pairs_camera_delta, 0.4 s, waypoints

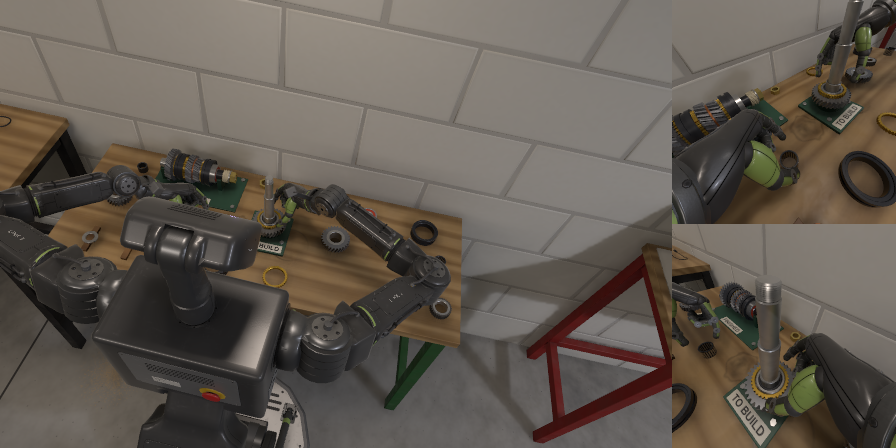R -165 -34 1282, -60 56 57, -24 -81 54, 45, tips 15 6 124, 15 87 126, 6 44 74, -10 40 66, -21 39 59. L -385 -20 1279, 33 76 56, -55 63 -54, 31, tips 15 -15 124, 15 -79 126, 6 -44 74, -10 -40 66, -22 -39 60. Base. Camera 1895, 12 -59 -80

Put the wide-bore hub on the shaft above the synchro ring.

R: position x=+92 y=-3 z=-20 rotation rx=+0.0 ry=+0.0 rz=-0.1 grip=+3 thumb thumb_x=+0 thumb_y=-2 thumb_z=+0 index index_x=+0 index_y=+3 index_z=+0 middle middle_x=+0 middle_y=+0 middle_z=+0 ring ring_x=+0 ring_y=+0 ring_z=+0 little little_x=+0 little_y=+0 little_z=+0 | L: position x=+0 y=+0 z=+0 grip=-1 thumb thumb_x=+0 thumb_y=+0 thumb_z=+0 index index_x=+0 index_y=+0 index_z=-1 middle middle_x=+0 middle_y=+0 middle_z=+0 ring ring_x=+0 ring_y=+0 ring_z=+0 little little_x=+0 little_y=+0 little_z=+0
